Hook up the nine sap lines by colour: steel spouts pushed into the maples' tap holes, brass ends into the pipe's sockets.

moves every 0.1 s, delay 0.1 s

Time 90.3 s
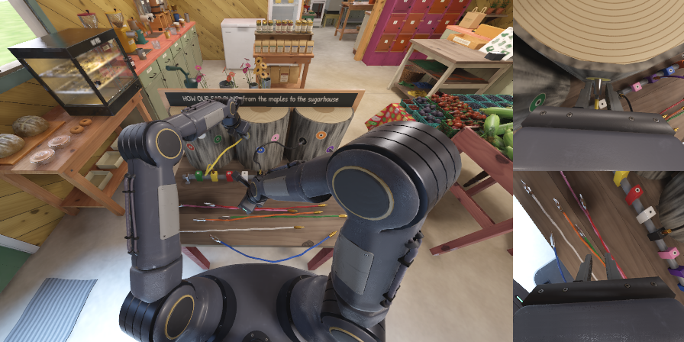C550 R491652336471591529547487587023e535536279 L485630413525587543586500450026e446559316 E500550

R530508496496495492500 L495483490
R530508496496495492500 L491476483500499500500
R530508496497495492500 L487469476501497500500
R530507495497495492500 L483471466501493500500
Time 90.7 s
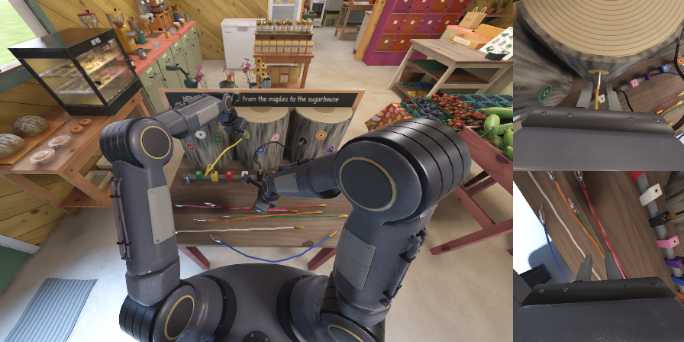C550 R502656335478595523540487591023e537536280 L482622408525587543587500451023e444555311 E500550

R530507496497495492500 L481478457500489499500
R531507496496494492500 L478487452500486499500
R530507497496494492500 L478494450500484499500
R530507497497495492500 L478498449499483499500
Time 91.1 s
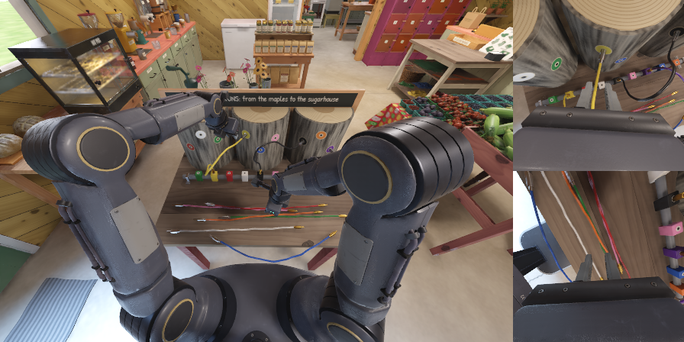C550 R515659333488598516531488594023e538537282 L473615391518586548594499466023e439542294 E500550

R530507497497495492500 L478499451499482499500
R531506497497495492500 L478501452499482499500
R530506497497495492500 L479504453499481499500
R530506497498495491500 L481508456499481499500
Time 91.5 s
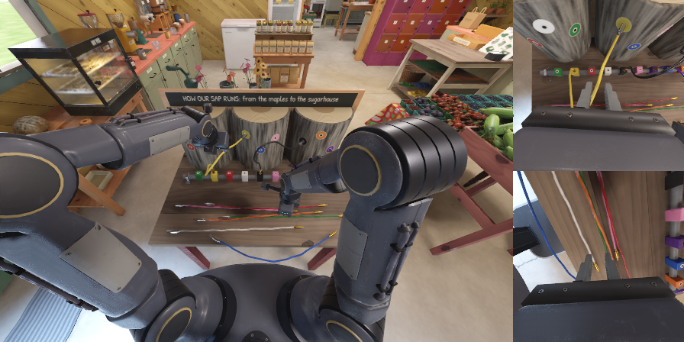C550 R528662333498599512523489597023e539538284 L464615371507586551600497491023e435535275 E500550

R530506498498495491500e499503507 L483511461499481500500
R529505498498495492500e500503507 L485514465499482500500
R531505498497495492500e498503507 L487517467498481500500
R530504498498495491500e495504507 L489519470498481500500
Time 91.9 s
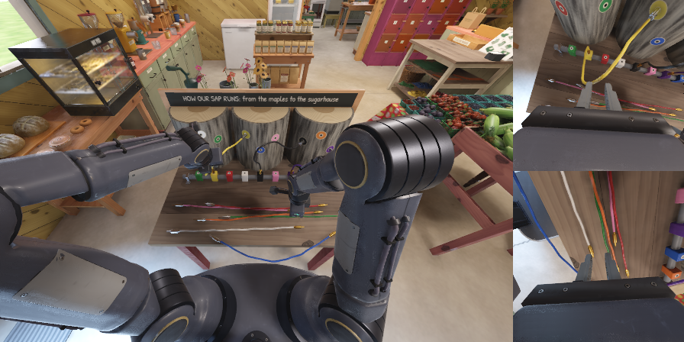C550 R540665332509599509514490599023e539539287 L457620355494586550598496518023e430534263 E500550

R530504498498494491500e494504507 L489521471498481500500
R530504498498494491500e493505508 L489522471499481500500
R530504499498495491500 L489522472498480500500
R530504499498495491500 L490524476498480500500
